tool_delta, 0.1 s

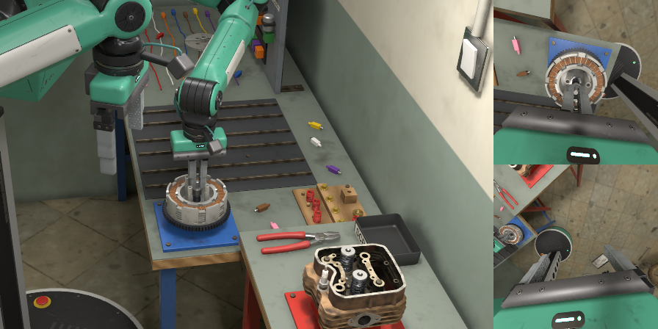R -141 636 978, 0 100 0, -20 0 -98, 110. L -50 1025 1435, 0 100 -1, -98 0 -22, 8. Base. Camera 1138, 3 56 83, 100 -5 0

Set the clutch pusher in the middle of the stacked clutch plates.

R500500500500500500500 L500500509500500500492 B500500500
